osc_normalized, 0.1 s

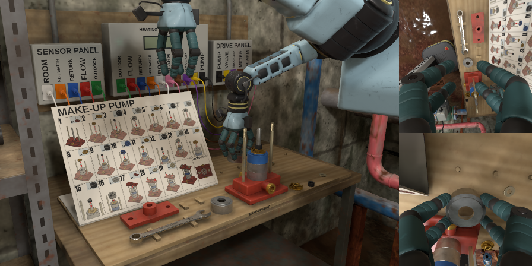R 488 -112 94, 1 0 -100, -13 -99 0, 38, tips 19 -26 130, 19 28 131, -19 28 131, -19 -28 131. L 424 212 382, 0 0 -100, 93 -37 0, 29, tips 19 23 131, 19 -23 131, -19 -23 131, -19 23 131. Base. Camera -110 757 464, 63 -73 -28, -76 -65 0

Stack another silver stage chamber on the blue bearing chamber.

[-0.059, 0.033, 0.141, 0.005, 0.005, -0.020, 0.59, 0.000, 0.000, 0.000, 0.000, 0.000, 0.000, 0.000, 0.000, 0.000, 0.000, 0.000, 0.000, 0.000, 0.000, 0.000, 0.000, 0.000, 0.000, 0.47, 0.000, 0.000, 0.000, 0.000, 0.000, 0.000, 0.000, 0.000, 0.000, 0.000, 0.000, 0.000, 0.000, 0.000, 0.000]
